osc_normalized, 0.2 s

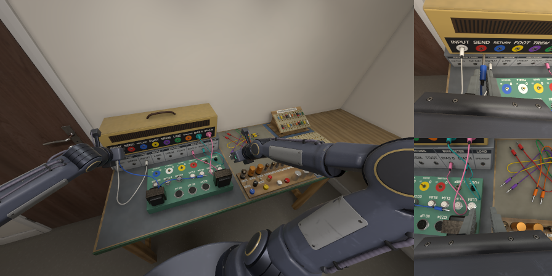R 455 -288 204, 59 9 -80, 15 -99 0, 28. L 574 240 252, 71 -7 -70, -9 -100 1, 12. Base. Head -16 41. Camera 53 -23 725, 72 -21 -66, -28 -96 0

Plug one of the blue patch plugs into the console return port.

[0.000, 0.000, 0.000, 0.000, 0.000, 0.000, 0.50, 0.057, 0.276, -0.065, -0.001, 0.005, 0.076, 1.00, 0.000, 0.000, 0.000, 0.000, 0.000]
